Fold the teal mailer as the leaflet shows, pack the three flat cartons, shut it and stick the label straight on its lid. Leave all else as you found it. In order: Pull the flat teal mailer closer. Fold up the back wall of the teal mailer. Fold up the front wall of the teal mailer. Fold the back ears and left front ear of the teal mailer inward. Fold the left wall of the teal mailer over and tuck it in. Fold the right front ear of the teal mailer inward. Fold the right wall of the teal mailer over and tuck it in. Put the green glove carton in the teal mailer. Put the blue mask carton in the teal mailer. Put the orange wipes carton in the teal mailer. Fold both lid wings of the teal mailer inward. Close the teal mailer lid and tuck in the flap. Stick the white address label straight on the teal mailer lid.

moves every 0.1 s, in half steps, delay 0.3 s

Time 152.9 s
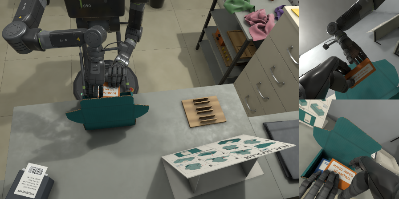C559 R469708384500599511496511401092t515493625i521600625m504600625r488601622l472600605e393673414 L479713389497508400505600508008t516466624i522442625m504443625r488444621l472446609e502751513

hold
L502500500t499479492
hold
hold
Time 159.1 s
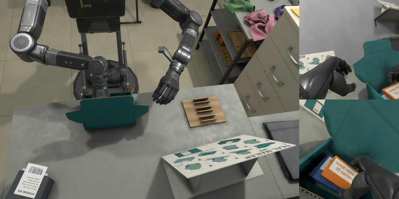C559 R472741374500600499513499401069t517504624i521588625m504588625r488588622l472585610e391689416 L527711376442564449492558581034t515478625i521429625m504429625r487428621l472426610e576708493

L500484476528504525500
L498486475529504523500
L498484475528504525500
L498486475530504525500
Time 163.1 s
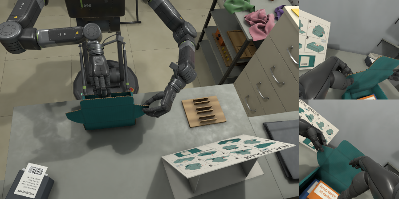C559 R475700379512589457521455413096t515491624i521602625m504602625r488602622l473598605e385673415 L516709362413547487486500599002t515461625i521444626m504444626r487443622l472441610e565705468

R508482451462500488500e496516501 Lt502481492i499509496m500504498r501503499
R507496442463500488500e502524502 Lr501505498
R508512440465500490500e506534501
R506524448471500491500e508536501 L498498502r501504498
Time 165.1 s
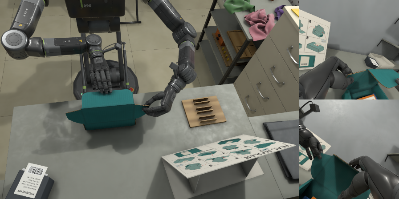C559 R476706380522563426517423439095t515491624i521600626m504601626r488601621l473598605e383686417 L516710362412547487486501599000t516459624i521446625m505446625r487447622l472449609e565706468

Ri500499500
R498502502i501500500
R497498504t500504501m500497500r500497500l500496502
R494478511t500510500i500496499m500492499r500491500l500491504
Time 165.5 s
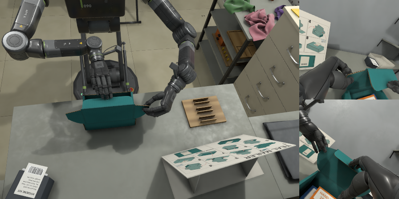C559 R476712380520570431519428433094t515491624i520598627m504602626r488602621l473598605e383688417 L516710362412547487486501599000t516459624i521446625m505446625r487448622l472449609e565706468

R490456523t500512500i500491499m500488500r500487500l500488503e499474496
R481436531506504501500t500510499i500491499m500488500r500488500l500488502e493460493
R469432531510504502500t500510500i500504500m500501501r500488500l500489500
R446440520517502495500t500513500m500504500r500488500l500489500
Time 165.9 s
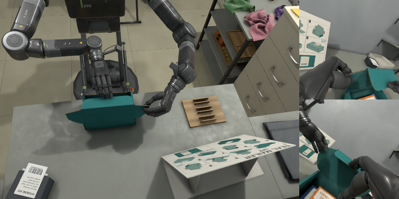C559 R476709381520570432519429433084t515498625i521596626m504598625r488596621l473592608e383686416 L516710362412547487486501599000t516459624i521446625m505446625r487448622l472449609e565706468

R429458502524496488500t500513500r500488500l500496500
R417476486528492480500t500511500r500494500l500496500e383488535
R415488476529488474500t500499500i500499500m500499500r500513500l499509501e370490552 Lt500483493i499509497m500502500
R417496472529488472500t500503499i500495500m500496500r500514500l500516499e377492561
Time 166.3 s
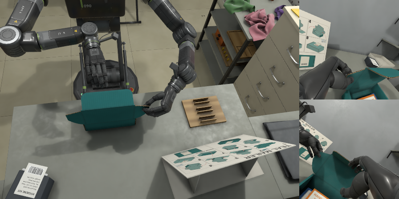C559 R470699386520574436518433428071t515510624i521597626m504595626r488582621l473578609e379681416 L516710362412547487486501599000t516459624i521445625m505446625r487448621l472449609e565706468

R417498472529488472500t500502500i500497500m500495500r500495500l500499499
R419498473529488474500t500503500i500493500m500491500r500488500
R421498473529486474500t500502501i500490500m500488500r500489500l500490499
R428500468529488472500t500502500i500490500m500488500r500495500l500498500
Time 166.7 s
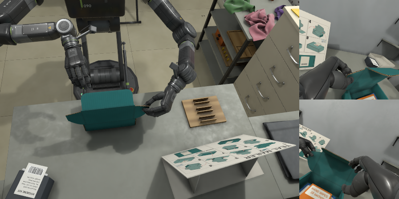C559 R455696382536581453514446417063t515517624i521596626m504594625r488587622l472586610e355678426 L516710362412547487486501599000t515459624i520445625m504446625r487448621l472449609e565706468

R437504463529488472500i500490500m500488500r500496500l500497500
R455510454527490472500i500490500m500493500
R471512444527492470500i500489500m500495500e493488507
R482518438529494470500t500502500i500499500m500499500
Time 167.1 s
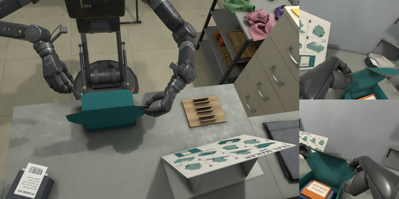C559 R438696376556579476512463408045t515522624i521584626m504580625r488574622l473576609e335676442 L516710362413547487486501599000t515459624i520445625m504446625r487448621l472449609e565706468

R486518437529494470500t501510498i500498499m500496499
R488520437527496470500t500501500i500496499m500499500
R490520436527496470500t500504499i500492499m500498500
R494522438527494472500t499495501i500501500m500501500
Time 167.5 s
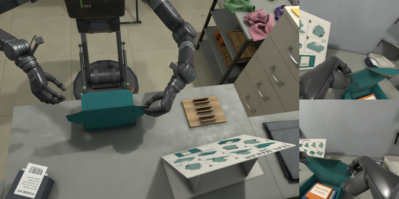C559 R433699367570571492512477403036t515522624i521574626m504574625r488572622l473574609e334675443 L516710362413547487486501599000t515459624i520445625m504446625r487448621l472449609e565706468

R501524443525494472500i500501500m500499500
R517524468517496481500
R534522491t500498500
R543520507
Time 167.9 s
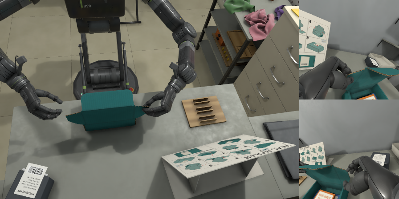C559 R432703354583555507513494401029t515527624i521570625m504572625r488572622l473574609e340680437 L516710362413547487486501599000t515459624i520445625m504446625r487448621l472449609e565706468

R541520509
R527512507
hold
hold
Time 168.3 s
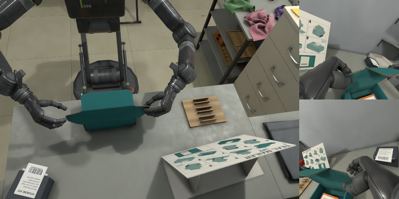C559 R437707350587547513514500401034t515523624i521572625m504571625r488572622l473574609e346686433 L516710362413547487486501599000t515459624i520445625m504446625r487448621l472449609e565706468

hold
R501498492502498500500t500504500i500496500m500495500r500495500l500495500
R503498482502496500500
R503498484502496500500t500504500i500496500m500495500r500494500l500495500
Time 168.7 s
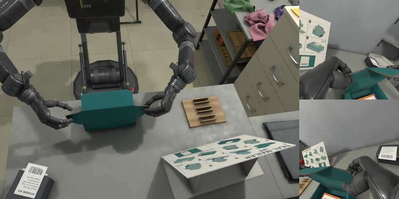C559 R441709351587547513514500401034t515523624i521572625m504571625r488572622l473574609e348687432 L516710362413547487486501599000t515459624i520445625m504446625r487448621l472449609e565706468

Rt500503500i500496500m500495500r500494500l500495500
Rt500503500m500495500r500494500l500495500 Lt499484494
Rt500503500i500496500m500495500r500494500l500495500
Rt500504500i500496500m500495500r500494500l500495500
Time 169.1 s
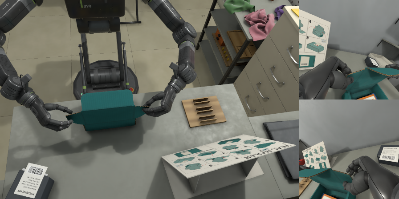C559 R441709348587547515516502401025t515527624i521567625m504565625r488566622l473568609e351688430 L516710362413547487486501599000t515459624i520445625m504446625r487448621l472449609e565706468

Rt500504500i500496500m500495500r500494500l500495500
R500498502t500504500i500496500m500495500r500494500l500495500
Rt500504500i500496500m500495500r500494500l500495500
Rt500504500i500496500m500495500l500495500
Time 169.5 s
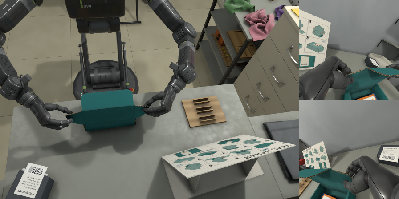C559 R441709348587547515516501401015t515531624i521562625m504559625r488558622l473562609e351688430 L516710362413547487486501599000t515459624i520445625m504446625r487448621l472449609e565706468

R500498502500502500500t500504500i500496500m500495500l500495500 L497502504502498498500
R499500506500508500500t500504500i500496500 L497502506502490498500
R498500512500516500500t500505500i500496500m500499499 L497502508502482498500
R499502516500520500500t500499500i500495500m500500499e476460508 L496502512502478500500
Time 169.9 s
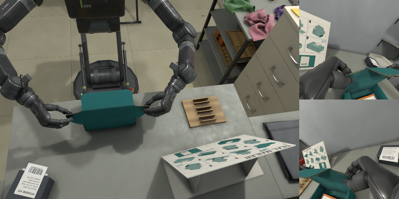C559 R441709348587547515516501401004t515536624i521557625m504552626r488551622l473555609e351688430 L516710362413547487485501599000t515459624i520446625m504446625r487448621l472449609e565706468

R499502516500520500500t500502499i500499500m500498499r500499499l500498500e479450507 L496502512504476501500i500508497r502506497
R500502514502520500500t500508498i500498499m500496499r500498499l500497500e488450500 L494502511502478500500
R500502514502518500500t501516495i500496498m500495499r500498499e489464502 L494502511502482500500
R502500514502516500500t501518493i499494497m500494497r500497499e491484505 L494502511502484500500
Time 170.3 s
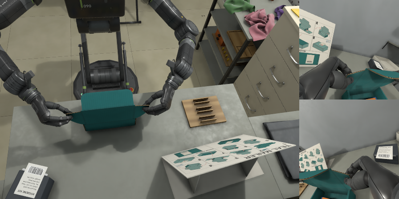C559 R441710350588547504504501400001t516536625i521553626m504552625r488551622l473552609e346681432 L515709363415547476472499596000t515459624i520446625m504446625r487447622l472449609e568705473

R504500515500516500500r501496498e492514509 L492502511502482500500
R504500515500518500500i499493497m501492496l500499500e494548513 L492502513500480498500r501506497
R505502519502528500500e497574518 L487502518502472498500
R507500521502538500500 L482502521502464500500
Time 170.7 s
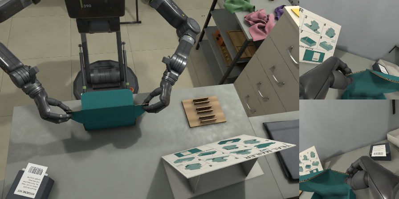C559 R441710352588548494492501400000t515539624i520552625m504552626r487552622l473550609e344677433 L515709364419547465460499592000t515459624i521446625m504446625r488447622l472449609e570705476

R510500524500542500500t501517494i500494498m500493497r500497499 L478502523500460500500
R514498527500542498500 L476502522500458500500
R518498527500544498500 L472500520502458500500
R522498526500544498500 L469500517502458502500
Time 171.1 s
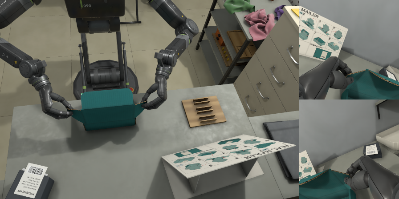C559 R441710355584548474470501404000t516539624i520552624m504552626r488552622l473549609e344690436 L513709367429548449441499581000t515459624i521446625m504446625r488447622l472449609e568711479

R526500525500544500500 L467502517500458500500t501484494r500504498
R528500525500542500500e568534471 L465502517500458500500e431540466
R531500523500542498500e578530468 L461502514500458500500e426534459
R533500522500542498500e586528468 L460502508500458500500e420528454
